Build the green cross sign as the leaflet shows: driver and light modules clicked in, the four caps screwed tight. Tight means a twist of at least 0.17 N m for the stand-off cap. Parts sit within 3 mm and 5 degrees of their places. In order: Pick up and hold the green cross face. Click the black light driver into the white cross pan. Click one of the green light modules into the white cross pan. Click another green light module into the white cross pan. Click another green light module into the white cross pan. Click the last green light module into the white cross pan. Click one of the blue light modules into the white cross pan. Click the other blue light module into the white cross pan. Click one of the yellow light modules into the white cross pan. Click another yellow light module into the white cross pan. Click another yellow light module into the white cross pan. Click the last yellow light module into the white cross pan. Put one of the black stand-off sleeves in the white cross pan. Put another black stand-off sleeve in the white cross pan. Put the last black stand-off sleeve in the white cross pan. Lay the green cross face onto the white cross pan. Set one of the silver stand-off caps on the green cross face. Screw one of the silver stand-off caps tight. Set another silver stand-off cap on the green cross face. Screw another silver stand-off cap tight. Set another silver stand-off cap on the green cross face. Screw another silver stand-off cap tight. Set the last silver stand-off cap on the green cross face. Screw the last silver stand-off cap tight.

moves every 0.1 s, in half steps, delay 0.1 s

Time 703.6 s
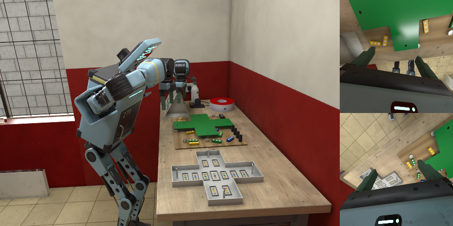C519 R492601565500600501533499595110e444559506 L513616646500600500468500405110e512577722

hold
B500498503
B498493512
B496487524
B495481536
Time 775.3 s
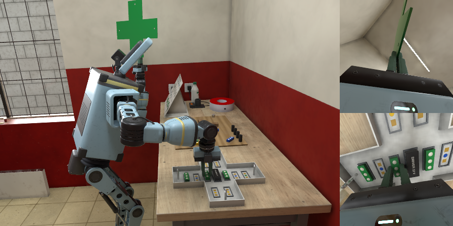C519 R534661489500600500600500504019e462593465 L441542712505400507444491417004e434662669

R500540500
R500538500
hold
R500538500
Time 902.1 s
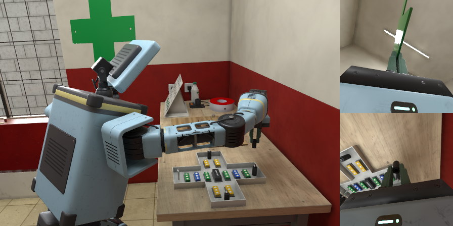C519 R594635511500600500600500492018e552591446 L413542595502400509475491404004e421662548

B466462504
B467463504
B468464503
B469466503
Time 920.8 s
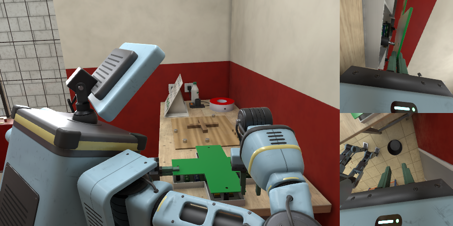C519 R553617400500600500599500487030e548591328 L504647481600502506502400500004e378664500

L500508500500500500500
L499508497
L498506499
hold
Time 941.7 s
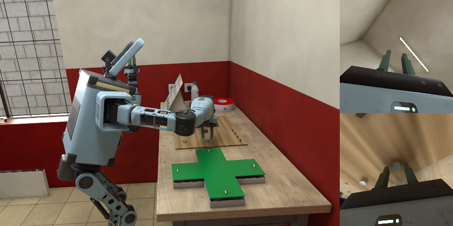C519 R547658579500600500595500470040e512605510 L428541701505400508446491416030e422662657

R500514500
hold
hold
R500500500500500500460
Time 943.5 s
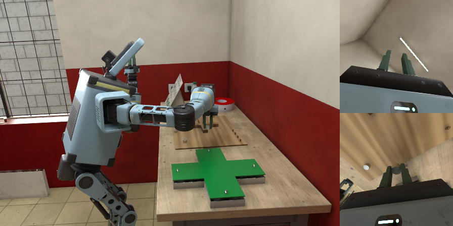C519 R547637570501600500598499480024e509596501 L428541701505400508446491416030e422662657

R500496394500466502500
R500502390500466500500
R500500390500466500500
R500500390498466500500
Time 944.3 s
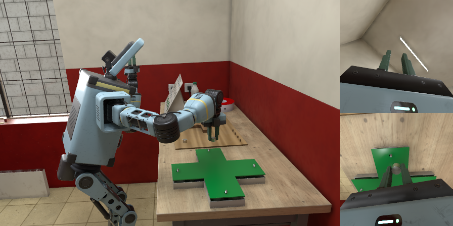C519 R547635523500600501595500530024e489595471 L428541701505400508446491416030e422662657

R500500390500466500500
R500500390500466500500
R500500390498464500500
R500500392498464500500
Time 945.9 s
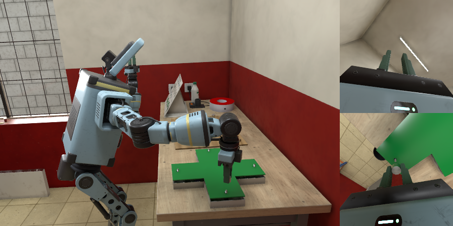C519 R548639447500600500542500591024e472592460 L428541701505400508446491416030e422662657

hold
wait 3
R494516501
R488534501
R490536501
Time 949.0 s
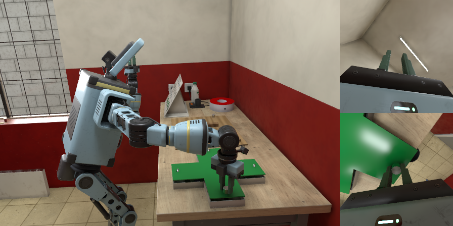C519 R547650447501600500555500417024e471592459 L428541701505400508446491416030e422663657

R500504500500606500500
R500504500500608500500
R500504500500608500500
R500504498500608500500
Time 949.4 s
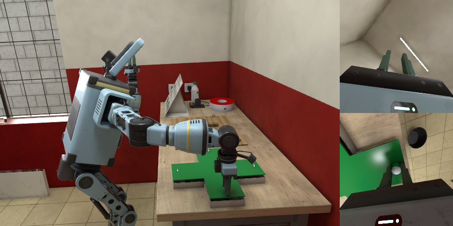C519 R547650447501600500479500402024e471592459 L428541701505400508446491416030e422662657

R500504498500608500500e502506498
R500504498498608500500
R500504500500606500500
R500504500500606500500
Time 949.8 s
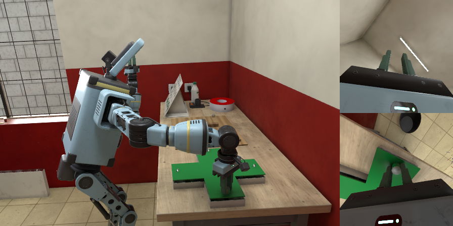C519 R547650447501600500415500447024e471592459 L428541701505400508446491416030e422662658

R500504498500608502500
R500504498500608500500
R500504498500608500500
R500504500500606500500
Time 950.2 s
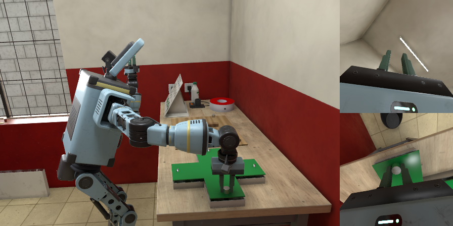C519 R547650447500600500403500524024e471592459 L428541701505400508446491416030e422662658

R500504500500606500500
R500504500500608500500
R500504500500608500500e502508500 Le498500500
R500504500500600500500
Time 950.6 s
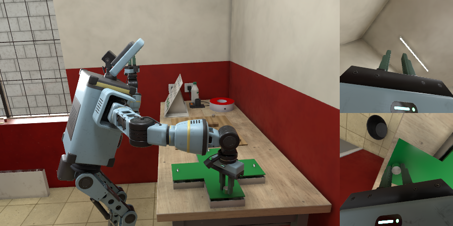C519 R547650447500600500449500586024e471592459 L428541701505400508446491416030e422662658

R500504500500564500500
hold
hold
hold
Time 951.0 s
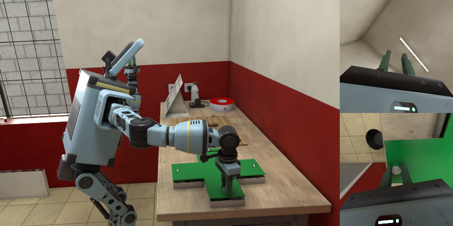C519 R547650447500600500476500597024e471592459 L428541701505400508446491416030e422662657

R500502500500456502510
R500500500500410502509
R500500500500392500500
R500500500500392500500
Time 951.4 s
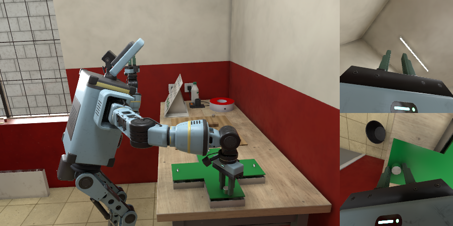C519 R547651447499600500431499572033e471592459 L428541701505400508446491416030e422662658

R500500500500394500500
R500500500500394500500
R500500500500392500500
R500500500500392500500
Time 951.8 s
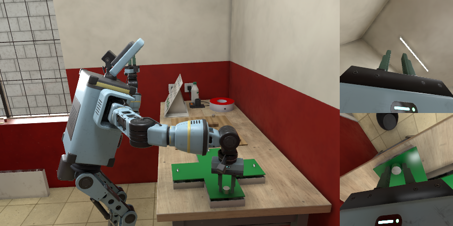C519 R547651447500600499400500500033e471592459 L428541701505400508446491416030e422662658

R500500500502394500500
R500500500502394500500
R502500500500394500500
R500500498500394500500e498506498
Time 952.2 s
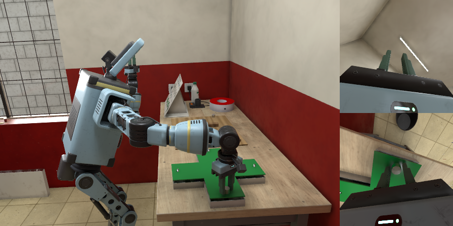C519 R547651447500600500430500429033e471592459 L428541701505400508446491416030e422662658

R500500500500392500500 Le502498496
R500500500500392500500
R500500500500394500500
R500502500500394500500
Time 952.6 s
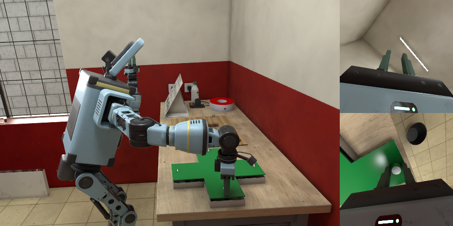C519 R547651447500600500502500400033e471592459 L428541701505400508446491416030e422662657

R500498500500394500500
R500500500500394500500
R500500500502392500500
R500500500502392500500e502506498
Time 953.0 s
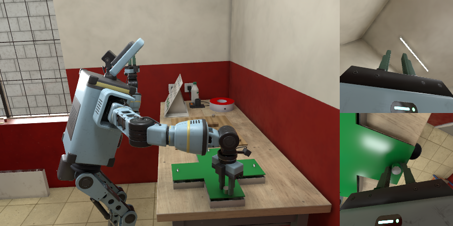C519 R547650447501600500573500432033e471592459 L428541701505400508446491416030e422662657

R500500500500394500500
R500500500500394500500
R500500500500394500500
R500500500500392500500
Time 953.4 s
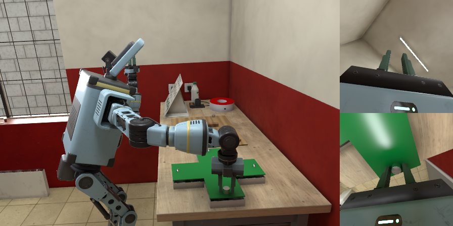C519 R547650447500600501600499504033e471592459 L428541701505400508446491416030e422662658

R500500500500392500500
R500500500500394500500
R500500500500394500500
R500500500500408500467
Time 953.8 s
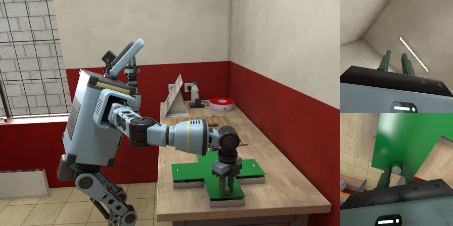C519 R547650447500600501566499575033e471592459 L428541701505400508446491416030e422662657

R500500500500482502500
R500500500500562500500
R500502500500600500500e498506500 Le498500500
R500502500500606500500
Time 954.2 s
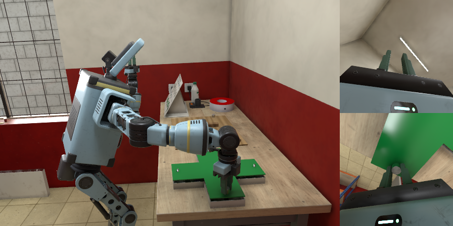C519 R547650447500600501582499557023e471592459 L428541701505400508446491416030e422662657

R500502500500606500500
R500502500500606500500
R500502500500608500500
R500502500500608500500
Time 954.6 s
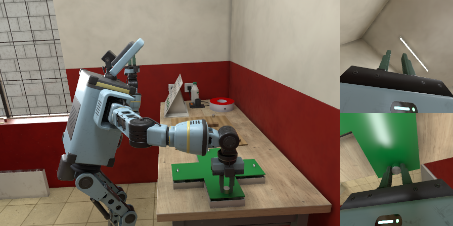C519 R547650447501600501598500481023e471592459 L428541701505400508446491416030e422662657

R500502500500606500500
R500502500500606500500
R500502500500608500500
R500502500500608500500
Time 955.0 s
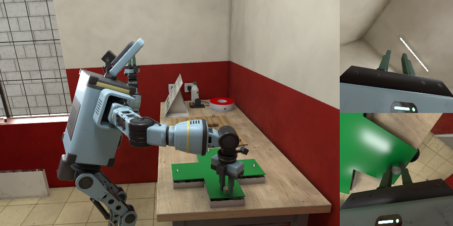C519 R547651447501600500555500416023e471592459 L428541701505400508446491416030e422662657

R500502500500606500500
R500502500500606500500e502508500 Le498500500
R500502500500608502500
R500502500500606500500
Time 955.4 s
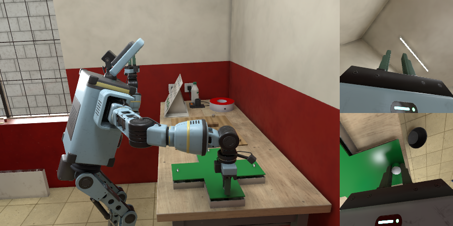C519 R547651447500600500478500402023e471592459 L428541701505400508446491416030e421662657

R500502500500606500500
R500502500500606500500
R500502500500606500500
R500502500500608500500
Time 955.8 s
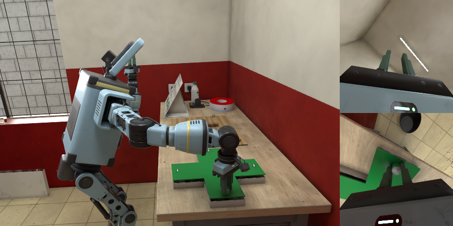C519 R547651447500600500415500447023e471592459 L428541701505400508446491416030e421662657

R500502500500608500500
R500502500500608500500
R500502500500606500500
R500502500500606500500
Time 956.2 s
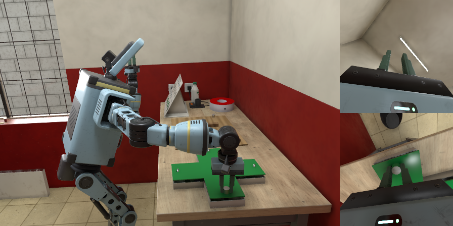C519 R547651447500600500403500524023e471592459 L428541701505400508446491416030e421662657

R500502500500608500500
R500502500500606500500
R500502500500606500500e500506498
R500502500500600500500 Le502498496
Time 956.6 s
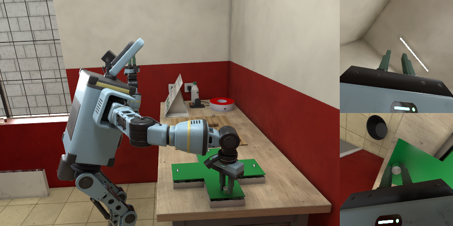C519 R547651447500600500449500586023e471592459 L428541701505400508446491416030e421663658

R500502500500562500500
R500502500500522500500
hold
hold
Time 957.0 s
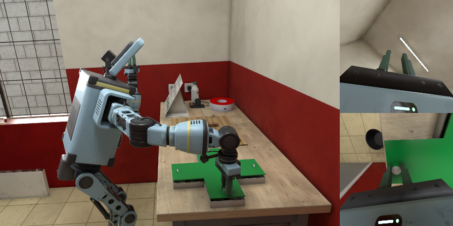C519 R547651447500600500475500597023e471592459 L428541701505400508446491416030e422662657

R500500500500456500510
R500500500500412500509
R500500500500394500500
R500500500500392500500
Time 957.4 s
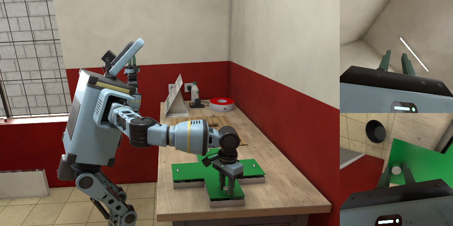C519 R547651447500600500431500572032e471592459 L428541701505400508446491416030e422662657

R500500500500394500500e500504498
R500500498500394500500
R500500500500392500500
R500500500500394500500
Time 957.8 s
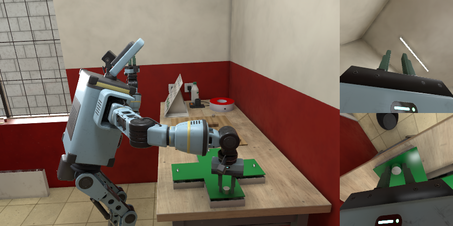C519 R547651447500600500400500500032e471592459 L428541701505400508446491416030e422662657

R500500500500394500500
R500500500500394500500
R500500500500392500500
R502500500500392500500
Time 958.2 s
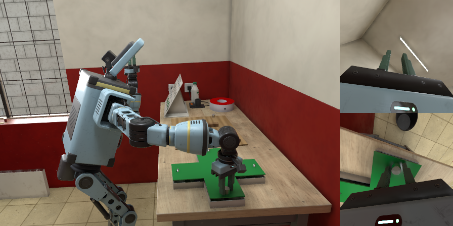C519 R547651447500600500430500429032e471592459 L428541701505400508446491416030e422662657

R500500500500394500500e500504498
R500500500500394500500
R500498500500394500500
R500500500500394500500
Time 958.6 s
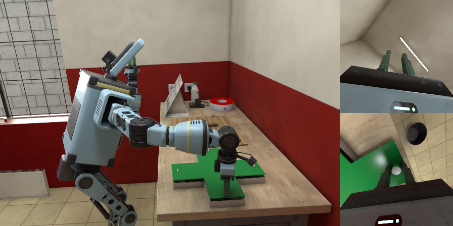C519 R547651447500600500502500400032e471592459 L428541701505400508446491416030e422663658

R500500500500394500500
R500500500500394500500
R500500500500392500500
R500500500500392502500
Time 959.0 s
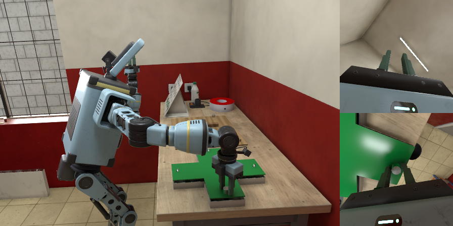C519 R547651447501600500573499432032e471592459 L428541701505400508446491416030e422663658

R500500500500394502500
R500500500502394500500e502508500 Le498500500
R500500500502394500500
R502500500500392500500
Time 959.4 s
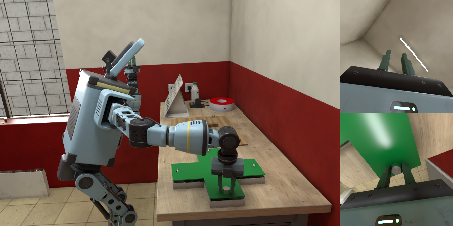C519 R547651447501600501600499504032e471593459 L428541701505400508446491416030e422663658

R500502500500392500500
R500500500500394500500
R498500500500394500500
R500500500500408500468
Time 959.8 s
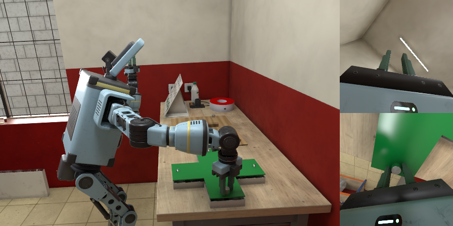C519 R547651447500600500566500575032e471592459 L428541701505400508446491416030e422663658

R500500500500482500500
R500500500500562500500
R500500500500600500500
R500502500500606500500
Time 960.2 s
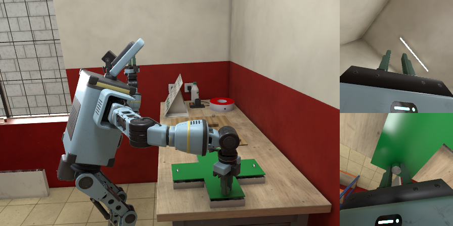C519 R547651447500600501582499557023e471592459 L428541701505400508446491416030e422663658

R500502500500606500500
R500502500500606500500
R500502500500608500500e500508500 Le498500500
R500502500500608500500 Le503496494
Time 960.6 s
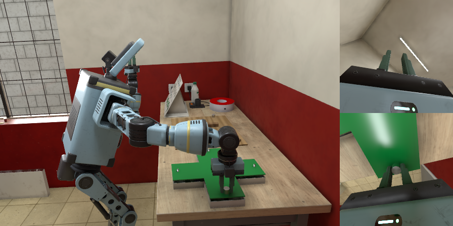C519 R547651447501600500598500481023e471592459 L428541701505400508446491416030e421663658

R500502500500606500500
R500502500500606500500
R500502500500608500500
R500502500500608500500
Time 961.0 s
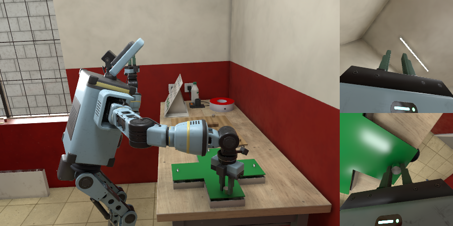C519 R547651447501600500555500416023e471592459 L428541701505400508446491416030e422662657

R500502500500606500500
R500502500500606500500
R500502500500606500500
R500502500500606500500
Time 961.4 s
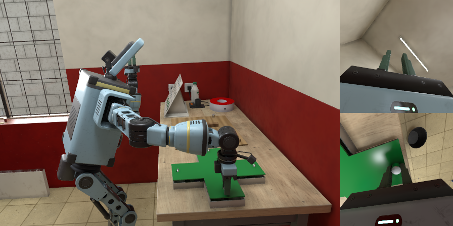C519 R547651447501600500479500402023e471592459 L428541701505400508446491416030e422662657

R500502500500608500500
R500502500500608500500
R500502498500606500500
R500502498500606500500e502506498
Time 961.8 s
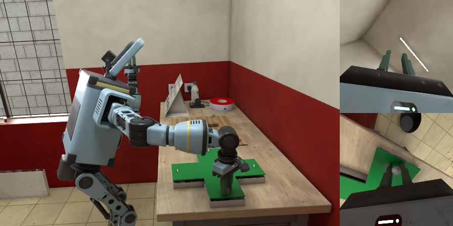C519 R547651447500600500415500447023e471592459 L428541701505400508446491416030e422662657

R500502498500608500500
R500502500500608500500
R500502500500608502500
R500502500500606502500
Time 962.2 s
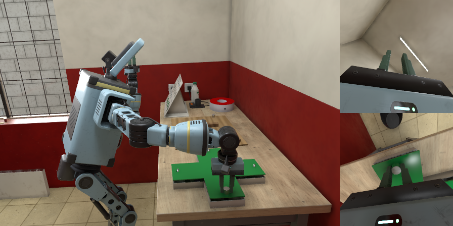C519 R547651447500600500403500524023e471592459 L428541701505400508446491416030e422662658

R500502500500606500500
R500502500500606500500
R500502500500608500500
R500502500500600500500
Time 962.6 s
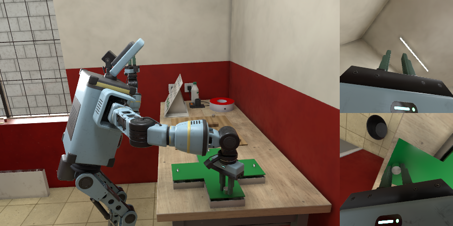C519 R547651447500600500450500586023e471592459 L428541701505400508446491416030e422662658

R500502500500562500500
R500502500500522500500
hold
hold
